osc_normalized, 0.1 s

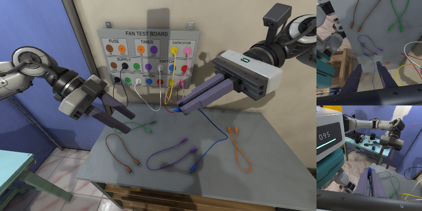R 366 -64 324, -22 83 -51, 97 26 0, 11. L 405 97 222, -6 -70 -71, 100 -9 0, 49. Base. Head 0 40. Camera 155 0 503, 77 0 -64, 0 -100 0

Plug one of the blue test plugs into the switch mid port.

[0.029, 0.058, 0.134, 0.030, 0.014, -0.028, 1.00, 0.000, 0.000, 0.000, 0.000, 0.000, 0.000, 0.24, 0.000, 0.000, 0.000, 0.000, 0.000]
